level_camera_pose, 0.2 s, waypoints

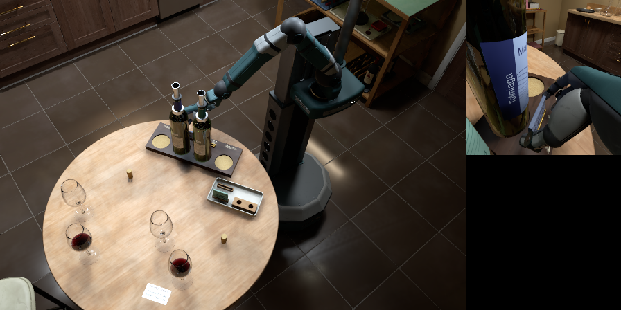R -135 1378 1105, -19 81 -55, -93 3 36, 45, tips 15 6 125, 15 87 125, 6 43 74. Base. Camera 1451, 4 81 58, 100 -4 0
R466845526481581445407503536045t500500500i500500500m500500500 B500500500

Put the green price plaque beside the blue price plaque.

R467840530481581445407503537049t500497500i500504500m500500499
